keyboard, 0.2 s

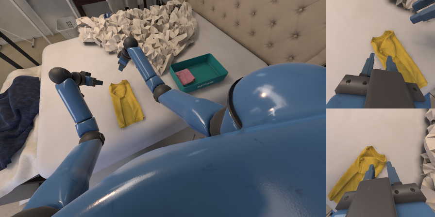R -286 533 621, -52 83 20, 32 -3 95, 36. L -419 533 479, 13 81 57, 97 3 -26, 36. Base. Camera 733, 0 88 48, 100 0 0

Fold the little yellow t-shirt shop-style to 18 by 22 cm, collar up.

R> a10 r6 w9 i1 q3 j1 L> a7 r5 w27 i1 e4
